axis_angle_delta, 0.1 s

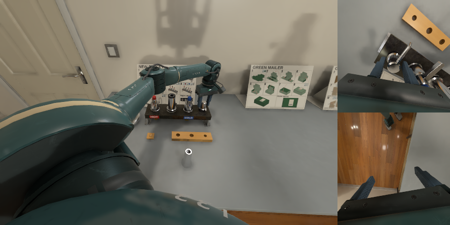R 418 -308 394, 0 1 -100, 42 91 1, 110. L 608 328 134, -1 0 -100, -91 42 0, 46. Base. Head 47 40. Camera 87 62 533, 52 56 -64, 73 -68 0

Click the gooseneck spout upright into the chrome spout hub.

left position: 0.0 0.0 1.4
base: 0.0 0.0 0.0
head: -0.2 0.0
